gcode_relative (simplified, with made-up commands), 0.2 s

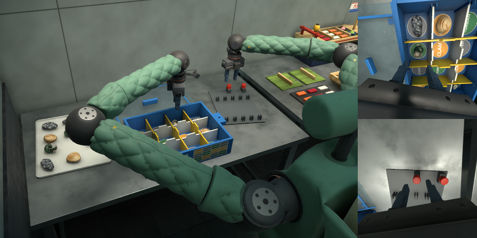R 882 -185 91, 0 0 -100, 0 -100 0, 44. L 704 213 145, 1 0 -100, -96 29 -1, 46. Base. Camera -316 689 929, 71 -34 -61, -41 -91 4

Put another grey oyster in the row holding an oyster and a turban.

T1 G91 G1 X-0.1 Y-0.4 Z0.0
T2 G91 G1 X18.4 Y39.0 Z5.8 A0.0 B0.0 C0.0 S49.3
